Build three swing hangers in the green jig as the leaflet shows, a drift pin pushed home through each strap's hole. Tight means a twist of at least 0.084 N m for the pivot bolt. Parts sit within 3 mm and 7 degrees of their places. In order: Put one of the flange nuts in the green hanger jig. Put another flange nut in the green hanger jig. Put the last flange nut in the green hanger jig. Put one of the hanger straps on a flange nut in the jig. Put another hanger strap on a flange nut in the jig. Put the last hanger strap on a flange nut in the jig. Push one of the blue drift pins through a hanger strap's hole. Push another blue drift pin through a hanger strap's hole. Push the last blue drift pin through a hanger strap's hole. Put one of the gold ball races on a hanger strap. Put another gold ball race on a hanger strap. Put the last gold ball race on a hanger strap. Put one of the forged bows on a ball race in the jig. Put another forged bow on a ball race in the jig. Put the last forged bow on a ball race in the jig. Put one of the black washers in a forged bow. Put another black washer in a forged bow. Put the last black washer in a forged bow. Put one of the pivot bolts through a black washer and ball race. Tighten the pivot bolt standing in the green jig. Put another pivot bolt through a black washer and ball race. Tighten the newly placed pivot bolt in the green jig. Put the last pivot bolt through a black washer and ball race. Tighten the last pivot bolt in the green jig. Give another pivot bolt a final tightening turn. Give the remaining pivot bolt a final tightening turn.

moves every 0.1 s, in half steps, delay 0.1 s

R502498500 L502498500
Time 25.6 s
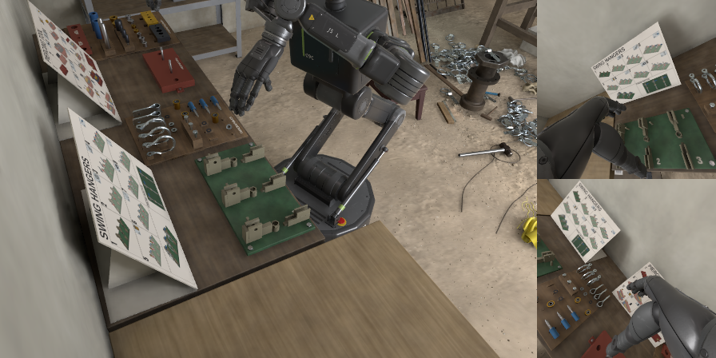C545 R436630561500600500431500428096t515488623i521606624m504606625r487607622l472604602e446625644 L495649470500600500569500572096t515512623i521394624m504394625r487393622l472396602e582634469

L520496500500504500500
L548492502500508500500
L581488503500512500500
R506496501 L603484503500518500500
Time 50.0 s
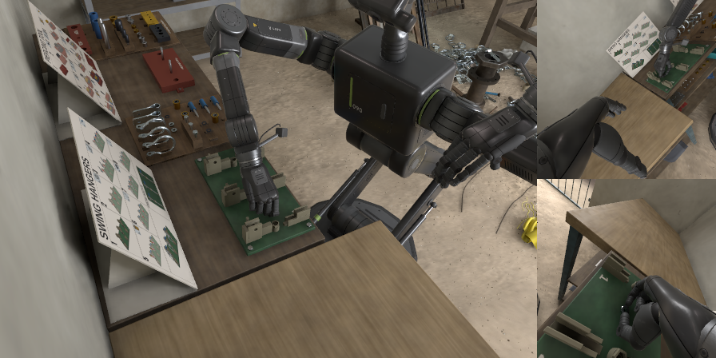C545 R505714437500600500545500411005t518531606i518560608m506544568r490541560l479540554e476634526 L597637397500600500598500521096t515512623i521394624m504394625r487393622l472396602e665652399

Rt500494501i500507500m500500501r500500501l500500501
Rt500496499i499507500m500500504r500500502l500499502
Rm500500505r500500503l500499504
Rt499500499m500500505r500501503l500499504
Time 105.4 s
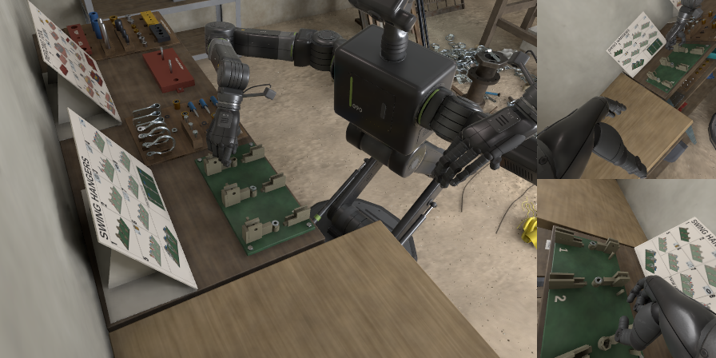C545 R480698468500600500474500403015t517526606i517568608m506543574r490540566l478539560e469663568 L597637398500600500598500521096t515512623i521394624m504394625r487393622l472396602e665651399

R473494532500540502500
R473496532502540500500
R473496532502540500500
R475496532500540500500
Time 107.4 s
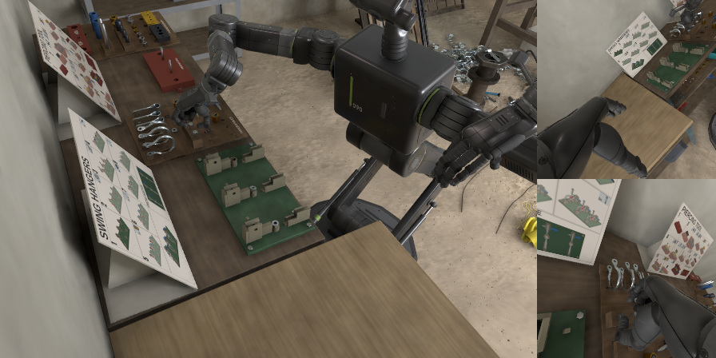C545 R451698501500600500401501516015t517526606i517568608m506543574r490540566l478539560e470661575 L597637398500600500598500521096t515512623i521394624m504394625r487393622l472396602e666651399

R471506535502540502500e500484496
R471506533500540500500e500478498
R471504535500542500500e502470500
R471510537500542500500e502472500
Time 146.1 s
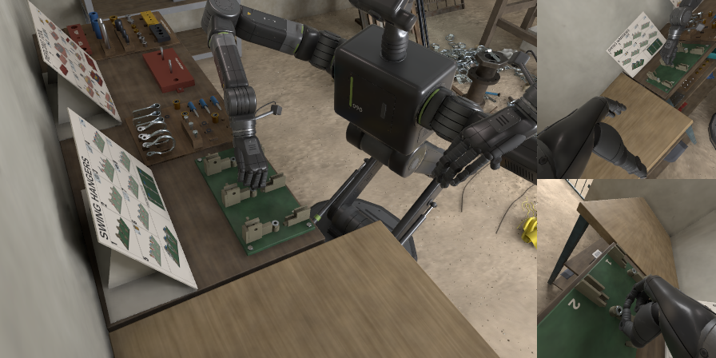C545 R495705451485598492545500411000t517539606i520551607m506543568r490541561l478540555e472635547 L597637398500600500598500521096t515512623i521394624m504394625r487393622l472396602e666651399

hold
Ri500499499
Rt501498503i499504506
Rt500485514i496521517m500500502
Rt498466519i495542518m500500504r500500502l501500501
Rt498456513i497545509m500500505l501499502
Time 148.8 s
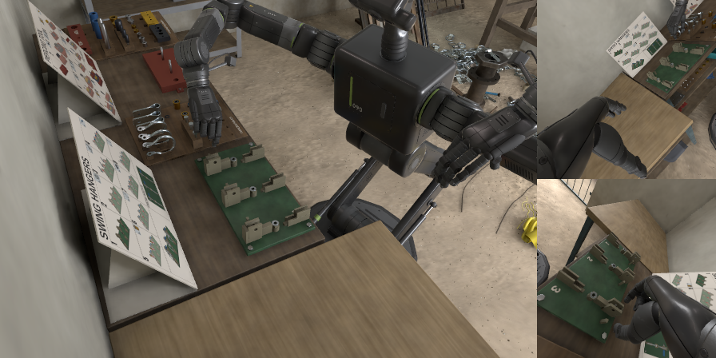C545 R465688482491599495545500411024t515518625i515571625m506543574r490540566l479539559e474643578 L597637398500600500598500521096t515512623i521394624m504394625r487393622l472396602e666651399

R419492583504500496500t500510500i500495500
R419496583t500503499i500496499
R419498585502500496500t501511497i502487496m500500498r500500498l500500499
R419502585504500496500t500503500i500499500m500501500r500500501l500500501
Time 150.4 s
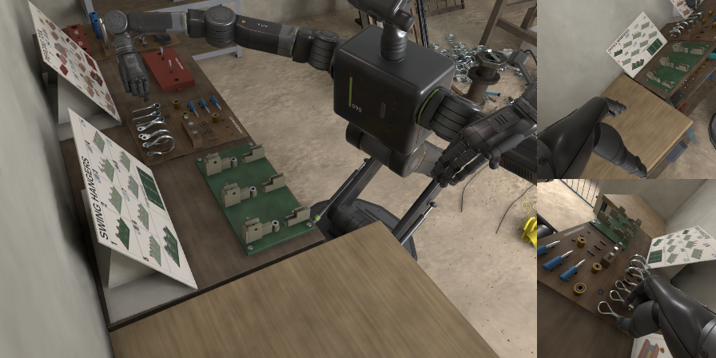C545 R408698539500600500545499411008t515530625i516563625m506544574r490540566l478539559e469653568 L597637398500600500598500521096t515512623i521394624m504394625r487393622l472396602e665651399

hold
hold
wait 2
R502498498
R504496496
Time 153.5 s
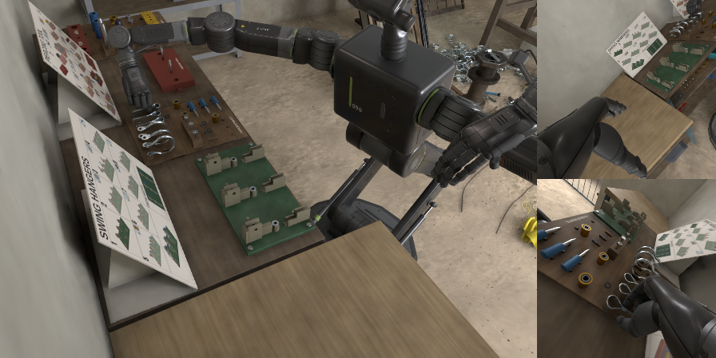C545 R409709539500600500545500411008t515531625i516563625m506544574r490540566l478539559e469658570 L597637398500600500598500521096t515512623i521394624m504394625r487393622l472396602e666651399

Rt500506500i500495500
Rt500506500i501492500
Rt500505500
Rt500506499
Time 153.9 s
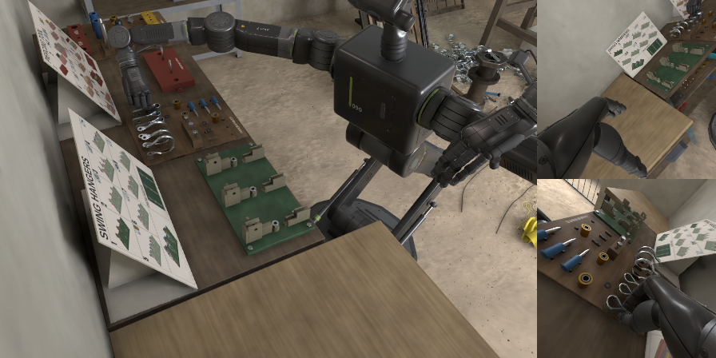C545 R409709539500600500545500411000t515538625i516557627m506544574r490540566l478539559e469658570 L597637398500600500598500521096t515512623i521394624m504394625r487393622l472396602e666651399

Rt500504499i501493498
Rt501508497i502490496m500500497r500500498l501500498
Rr500500497
Ri501493497m500500497l501500497
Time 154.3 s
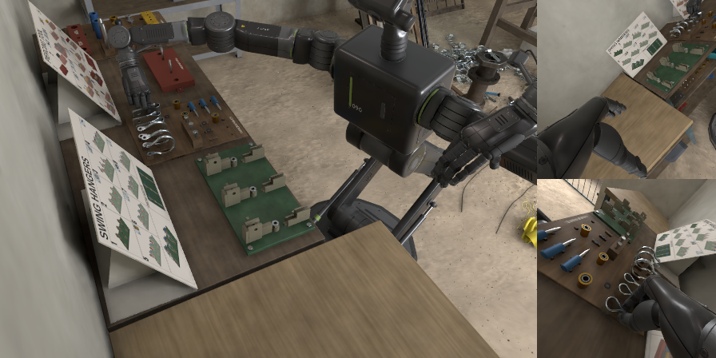C545 R409709539500600500545500411000t515537625i517553626m506544573r490540565l479539558e469658570 L597637398500600500598500521096t515512623i521394624m504394625r487393622l472396602e666651399

Ri500495498m500500497r500500497
R502494502m500500497r500500497l501500498
R502480500m500500497l500500498
R502464498m500500497r500500497l500500498
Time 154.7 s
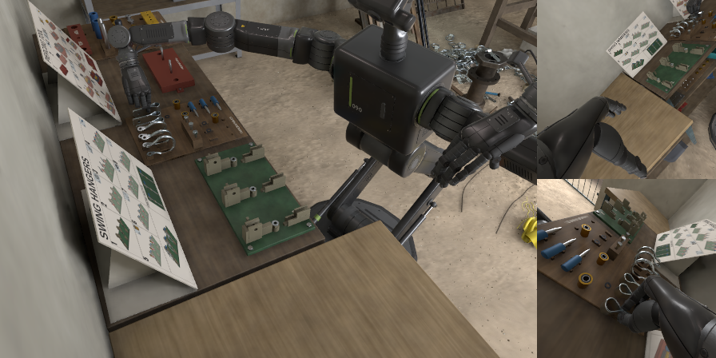C545 R409709539500600500545500411000t515536625i516552626m506544569r490540561l479539556e469658570 L597637398500600500598500521096t515512623i521394624m504394625r487393622l472396602e665651399

R509450491e507470509
R518444480m500500497r500501498l500501498
R537438459500502500500
R551440439
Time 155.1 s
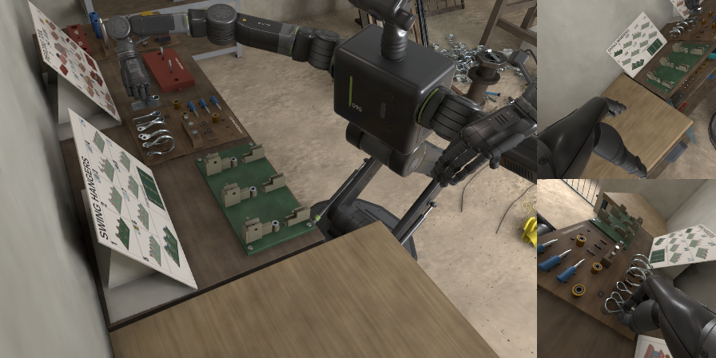C545 R411699536500600500545500411000t515536625i516552626m506544566r490540559l479540553e470653572 L597637398500600500598500521096t515512623i521394624m504394625r487393622l472396602e666651399

R562446424498502498500m500501499r500501499l500501499
R567456418e513482529
R571466416e510482517 Le504500504
R571470414498500498500e507484507
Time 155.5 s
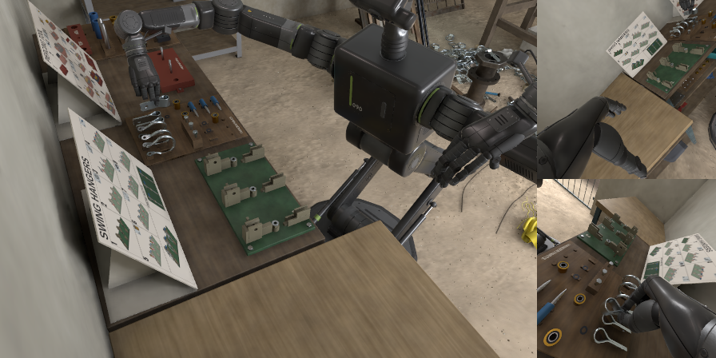C545 R423689521501600500544500410000t515536625i516552626m506545564r490542558l478541552e473648580 L597637398500600500598500521096t515512623i521394624m504394625r487393622l472396602e666651399

R573478411e502492500
R571478412498500498500e499486490
R573484411t502511496i501496498r499501499
R573484413498502498500
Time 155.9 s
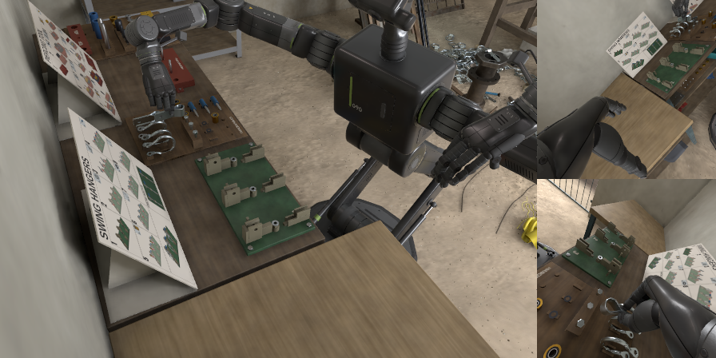C545 R438685502502600500544499410000t515536625i516552626m506545564r490542558l478541552e474645580 L597637398500600500598500521096t515512623i521394624m504394625r487393622l472396602e666651399

R573488411498502498500
R571490412e495480466
R571494412498500498500e492476455
R571494414e494478452 Le496502496
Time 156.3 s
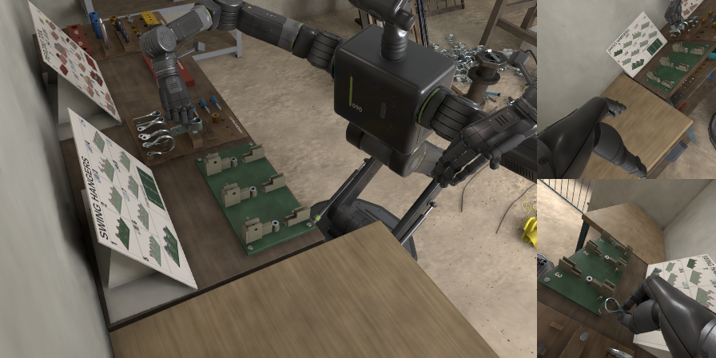C545 R452684484503600499543498410000t515536625i517552626m506545564r490542557l478541552e473642574 L597637398500600500598500521096t515512623i521394624m504394625r487393622l472396602e666651399

R573496413498502498500e493480446
R573500411e495480440
R571500412e497482438
R571502414498500498500e498484430
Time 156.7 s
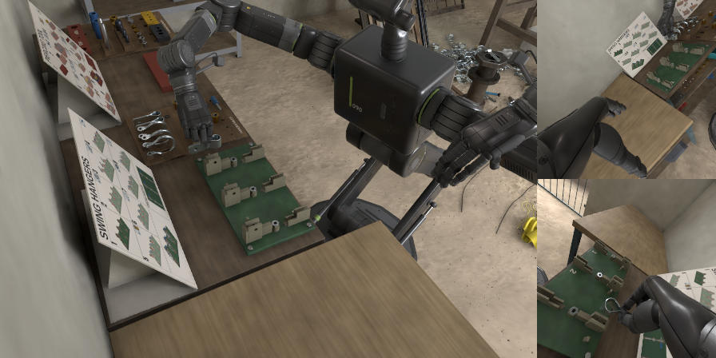C545 R467683465504600499542497409000t515536625i517552626m506545564r490542557l478541552e471638563 L597637398500600500598500521096t515512623i521394624m504394625r487393622l472396602e666651399

R571504416e502484430
R571504414e506484425
R571510414e511482419
R569510414498502498500
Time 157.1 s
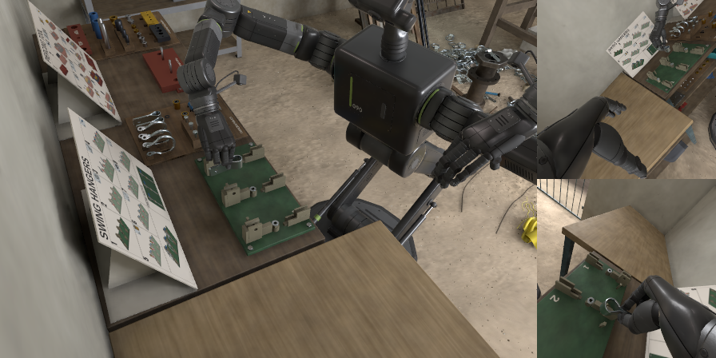C545 R482685447505600498542497409000t515536625i517552626m506545564r490542557l478541552e472634548 L597637398500600500598500521096t515512623i521394624m504394625r487393622l472396602e666651399

R571516416
R569518416e523494414
R565520420e525500416
R560522427e525506422
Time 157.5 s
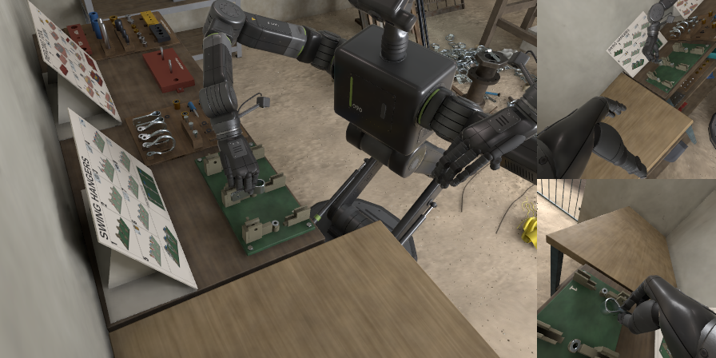C545 R496689429505600498541496409000t515536625i517552626m506545564r490542557l478541552e475632530 L597637397500600500598500521096t515512623i521394624m504394625r487393622l472396602e666651399

R547522444496500498500e521510440
R531516463
R515510483
hold
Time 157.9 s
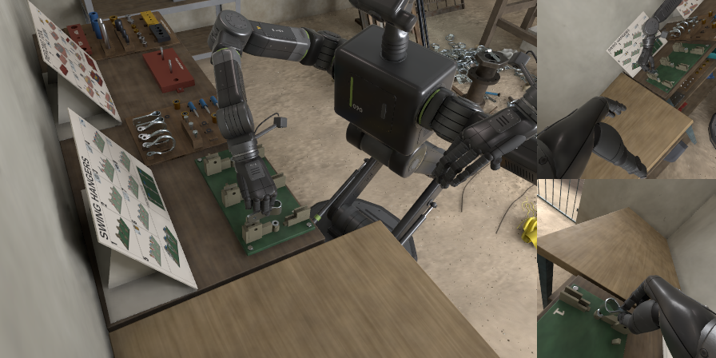C545 R505693418506600497541495409000t515536625i517552626m506545564r490542557l478541552e480634518 L597637397500600500598500521096t515512623i521394624m504394625r487393622l472396602e666651399

hold
R500496504
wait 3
R498498504
hold
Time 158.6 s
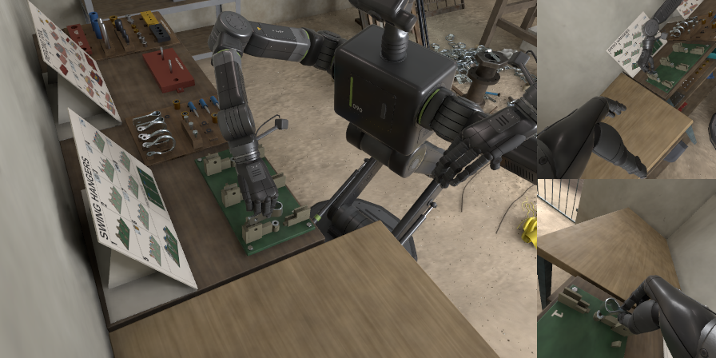C545 R505694418506600497541494409000t515536625i517552626m506545564r490542557l478541552e480634517 L597637397500600500598500521096t515512623i521394624m504394625r487393622l472396602e666651399

hold
R500496504
hold
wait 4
R502502502499502506500
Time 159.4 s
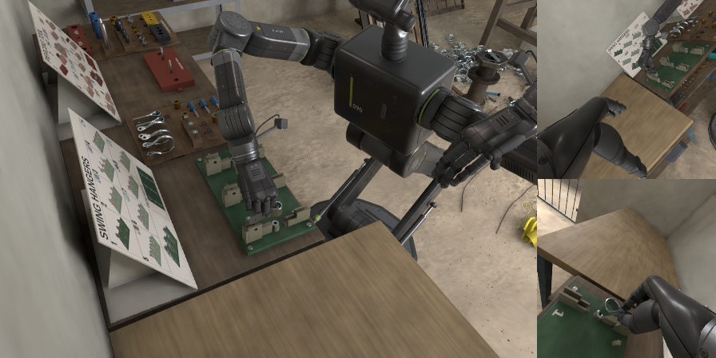C545 R505694418506600497541494409000t515536625i517552626m506545564r490542557l478541552e480634517 L597637397500600500598500521096t515512623i521394624m504394625r487393622l472396602e666651399

R504508504495504512500
R505508506
R503504506
R500502502
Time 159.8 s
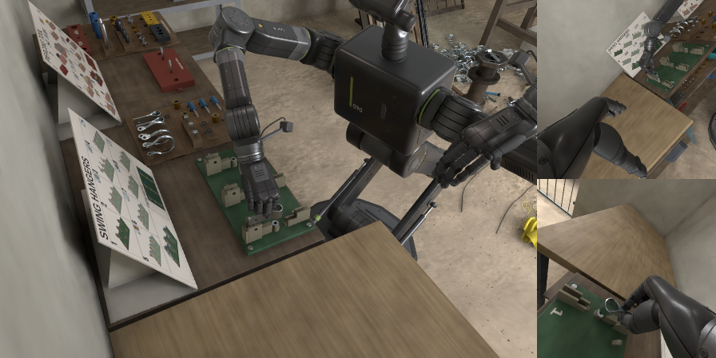C545 R505695418501600494540495409000t515536625i517552626m506545564r490542557l478541552e481631517 L598637398500600500598500521096t515512623i521394624m504394625r487393622l472396602e666651399

R500502500
R500502500500500498500
R498504504502500496500
R496510504503500494500
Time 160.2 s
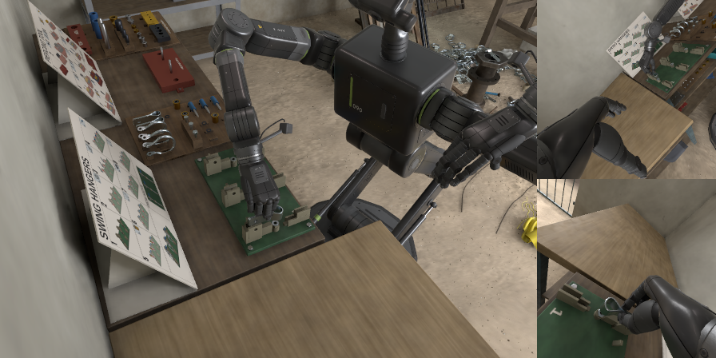C545 R505696418502600495540494409000t515536625i517552626m506545564r490542557l478541552e481632517 L597637397500600500598500521096t515512623i521394624m504394625r487393622l472396602e666651399

R498516502503500494500
R498518500501500494500
R498516500502500496500
R494510501
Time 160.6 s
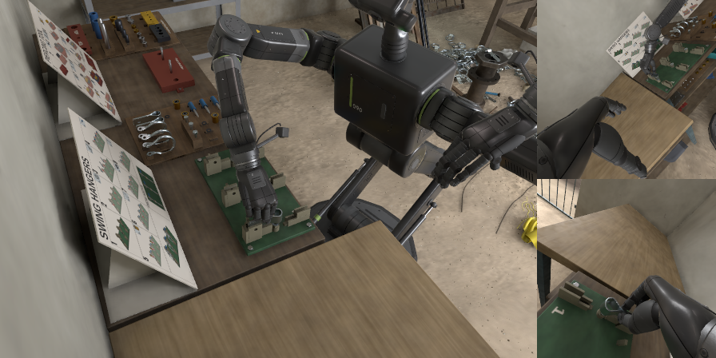C545 R505700418506600497540495408000t515536625i517552626m506545564r490542557l478541552e480636516 L597637397500600500598500521096t515512623i521394624m504394625r487393622l472396602e666651399

R494504501
R496500500
hold
hold
hold
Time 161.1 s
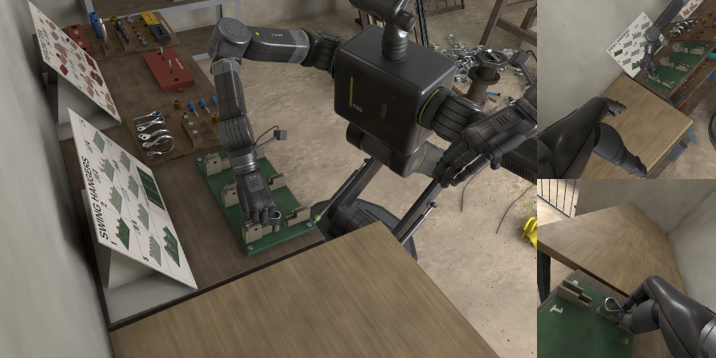C545 R504701418506600497540495408000t516536625i517552626m506545564r490542557l478541552e479638516 L598637398500600500598500521096t515512623i521394624m504394625r487393622l472396602e666651399

R498500502t501506499i500498500
Rt499500500i500501500
Rt500499500i500501500
Rt500498500i500501500
Rt500498500i500501501
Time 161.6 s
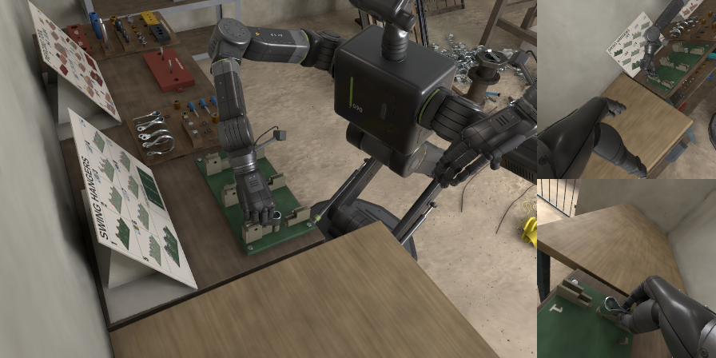C545 R504702418506600497540495408000t516535625i517554626m506545564r490542557l478541552e479638516 L597637397500600500598500521096t515512623i521394624m504394625r487393622l472396602e666651399

Rt500497500i500502501
Rt500493500i499509500m500499504r500500502l500499502
Rt499496500i498510500m500500506r500500504l500499504
Rt500499500i499506499m500500506r500499504l500499503
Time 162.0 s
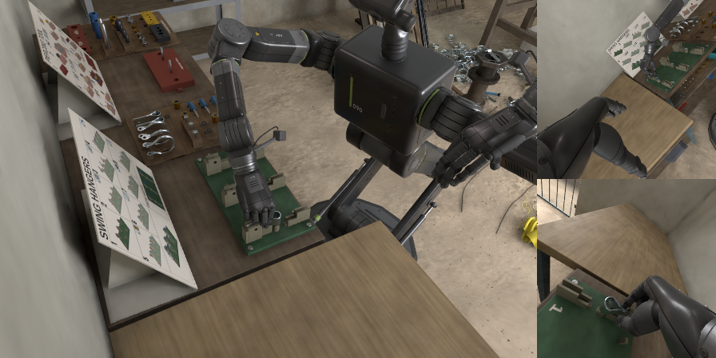C545 R504702418506600497540495408006t516530625i516559627m506544566r490542558l478540553e479638516 L597637398500600500598500521096t515512623i521394624m504394625r487393622l472396602e666651399

Rm500500502
Rt500502499i500499499m500500502r501498504l501500502
Rm500500502
Rr500499503
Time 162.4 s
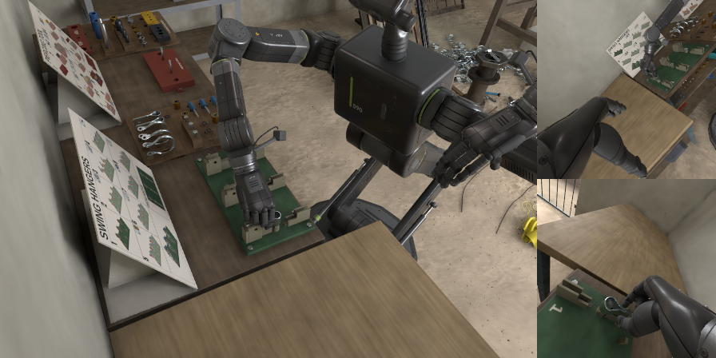C545 R504702418506600497540495408007t515531625i516562626m506544571r490540563l478540556e479638516 L597637398500600500598500521096t515512623i521394624m504394625r487393622l472396602e666651399

Rm500500502r500500502l500500502
hold
Rm500499501
Rm500499501
R500494504t500499501i500501500l501499501
R500476504e506484497
R499456506t500499500
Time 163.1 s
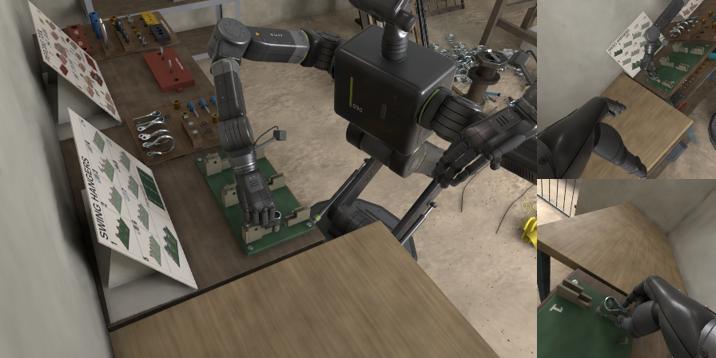C545 R504701418506600497540495408007t515531624i516563626m506543574r490540566l479539559e479638516 L597637397500600500598500521096t515512623i521394624m504394625r487393622l472396602e666651399

R486442519
R469442539
R451446560e483480560
R439456578502498502500
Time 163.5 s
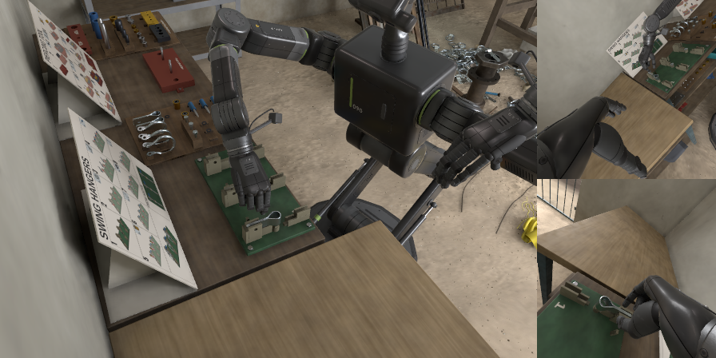C545 R500690423506600497540495408008t515530624i516563626m506543574r490540566l479539559e479633521 L598637397500600500598500521096t515512623i521394624m504394625r487393622l472396602e665651399

R433464584
R431474586e479504580
R429478588500498502500e483506578
R429482588e487508577
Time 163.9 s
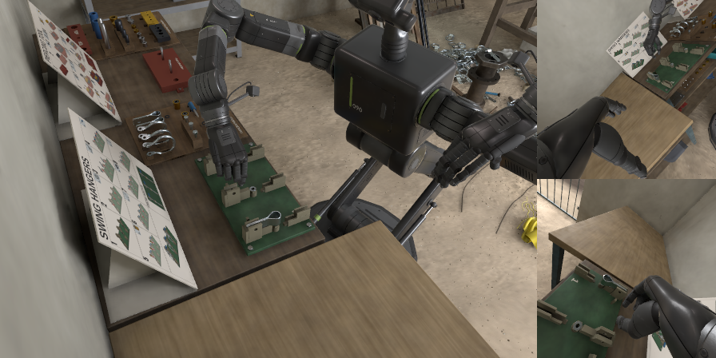C545 R486684439505600498541496409008t515530624i516563626m506543574r490540566l479539559e474632537 L597637398500600500598500521096t515512623i521394624m504394625r487393622l472396602e666651399

R430488590502498502500e488516575
R429488588e492518571
R427494589e496518567
R427494589e499514562
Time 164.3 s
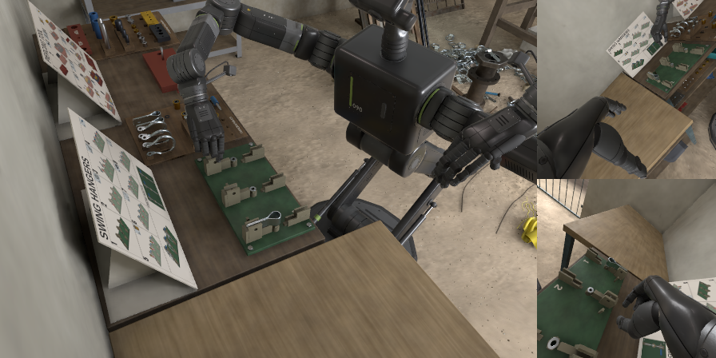C545 R471682457504600498541497409008t515530624i516563626m506543574r490540566l479539559e471635553 L597637398500600500598500521096t515512623i521394624m504394625r487393622l472396602e666651399

R427496589502498502500
R430498590
R429504588502498502500
R429504588e506518546
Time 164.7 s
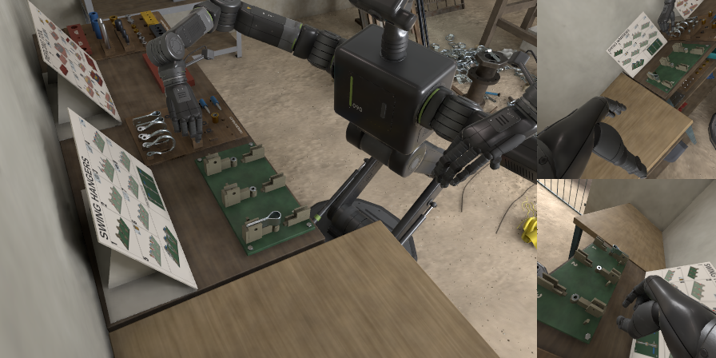C545 R456681475503600499542497409008t515530624i516563626m506543574r490540566l479539559e471639565 L597637398500600500598500521096t515512623i521394624m504394625r487393622l472396602e666651399

R429506588e505512536
R429508588502498502500e505512530
R429510588e504516526
R431512586e502518520
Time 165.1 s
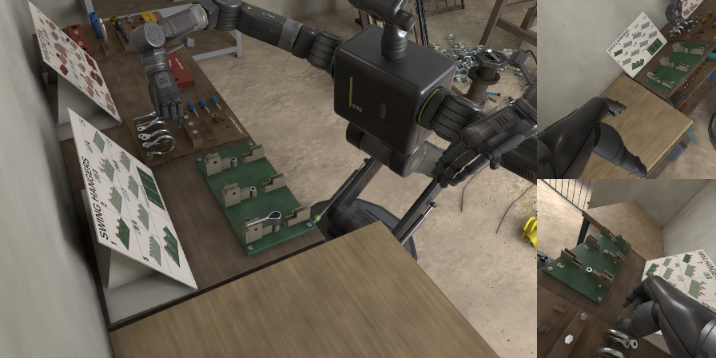C545 R441683493502600499543498410008t515530624i516563626m506543574r490540566l479539559e472643574 L597637398500600500598500521096t515512623i521394624m504394625r487393622l472396602e666651399

R431516586500500502500e501516514
R431520586e499510506
R431524586502498502500
R433528584502498502500
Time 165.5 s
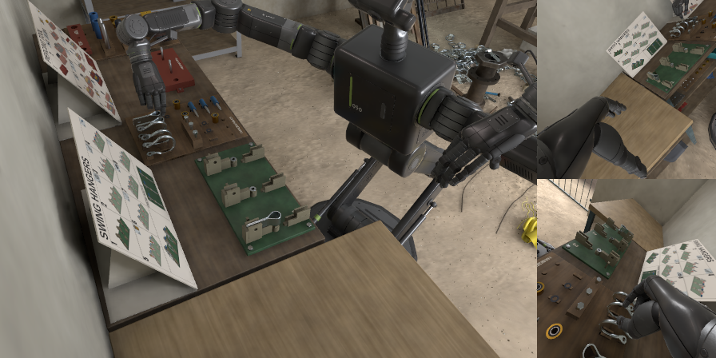C545 R426687510501600499543498410008t515530624i516563626m506543574r490540566l479539559e473646577 L597637398500600500598500521096t515512623i521394624m504394625r487393622l472396602e666651399

R439534578
R444536571502500502500
R459532554
R471526537
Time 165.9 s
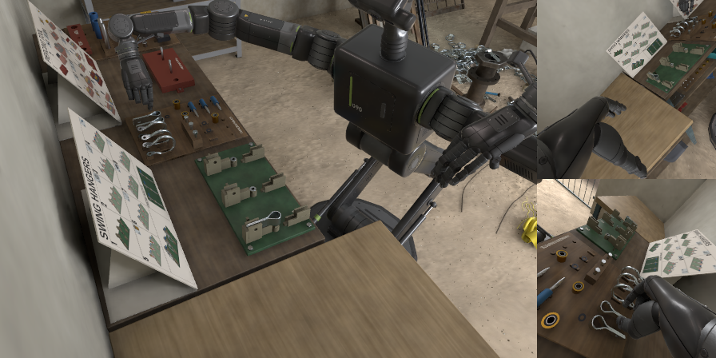C545 R414695526501600500544500410008t515530624i516563626m506543574r490540566l479539559e471650573 L597637398500600500598500521096t515512623i521394624m504394625r487393622l472396602e666651399

R485512517500498502500
R497502506
hold
hold
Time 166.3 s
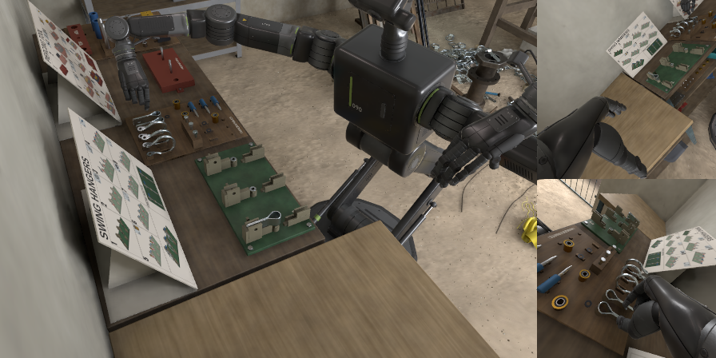C545 R411697529500600500545500411008t515530624i516563626m506543574r490540566l479539559e469652569 L597637398500600500598500521096t515512623i521394624m504394625r487393622l472396602e666651399

hold
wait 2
R504498498
hold
hold
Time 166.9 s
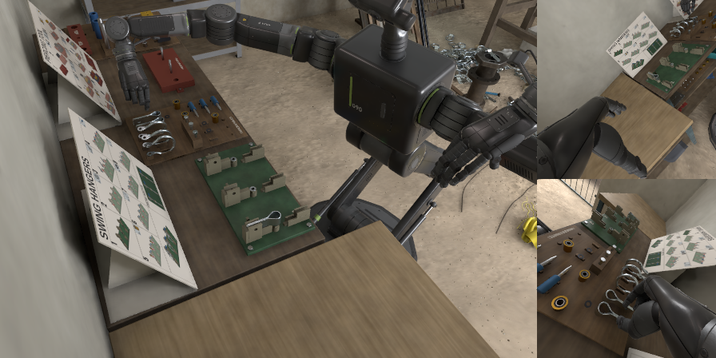C545 R411697529500600500545500411008t515530624i516563626m506543574r490540566l479539559e470652570 L597637398500600500598500521096t515512623i521394624m504394625r487393622l472396602e666651399

hold
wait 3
R500518502
R498538502
R498544500
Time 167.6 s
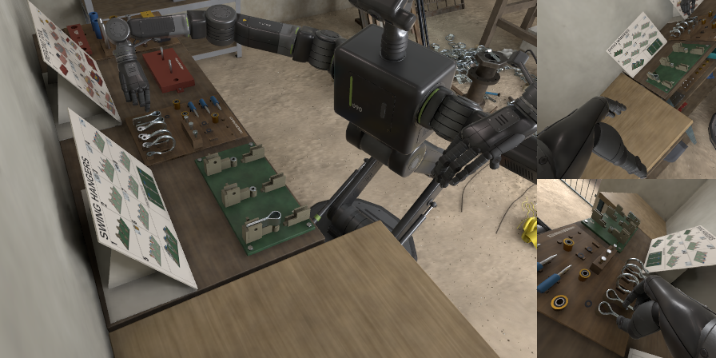C545 R411700529500600500545500411008t515530624i516563626m506543574r490540566l479539559e470652570 L597637398500600500598500521096t515512623i521394624m504394625r487393622l472396602e666651399

R500536500
R502528500e498508500
R502522502e500502500
R502512500
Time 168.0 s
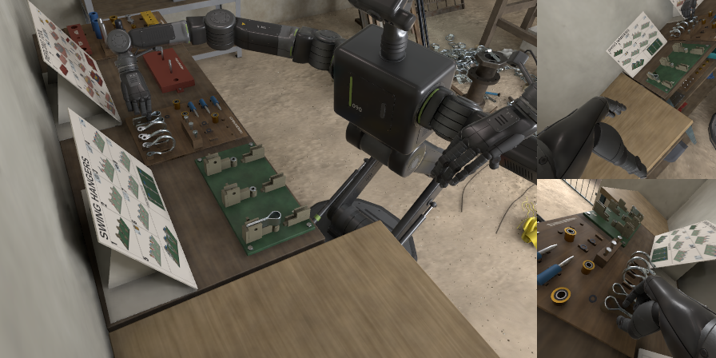C545 R411708529500600500545500411008t515530624i516563626m506543574r490540566l479539559e469656570 L597637398500600500598500521096t515512623i521394624m504394625r487393622l472396602e666651399

hold
hold
hold
Rt500502500i500497500
Rt500505500i500495500
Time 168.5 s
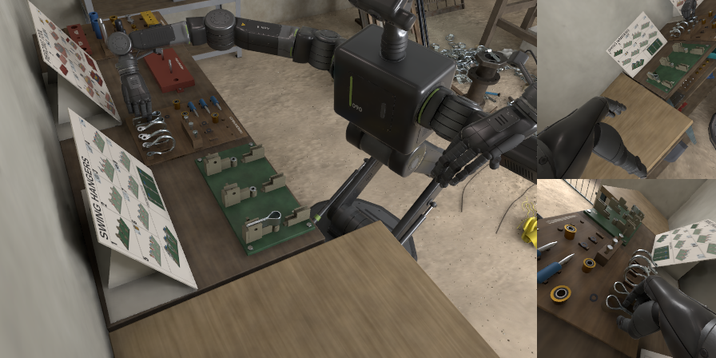C545 R411709529500600500545500411008t515530624i516563626m506543574r490540566l479539559e469656569 L597637398500600500598500521096t515512623i521394624m504394625r487393622l472396602e666651399

Ri500495500
Rt500504500i501494500
Rt500504500i501494500
Rt500504500i501494500
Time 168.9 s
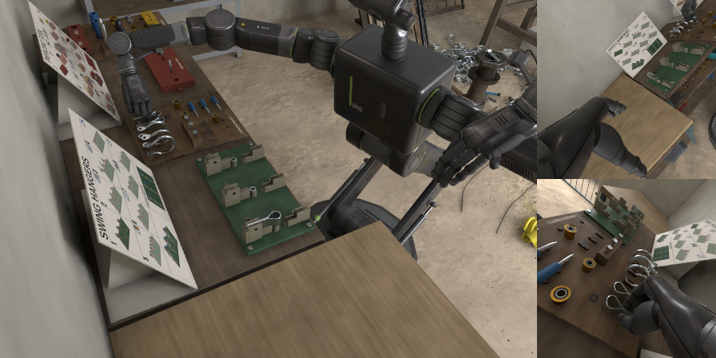C545 R411709529500600500545500411000t515535624i516557626m506543574r490540566l479539559e469656569 L597637398500600500598500521096t515512623i521394624m504394625r487393622l472396602e666651399

Rt500504500i500499499
Rt500501499i500496498
Rt500506498i501492497m500500498r500500499l500500499
Ri501491497m500500497r500500497l500500497
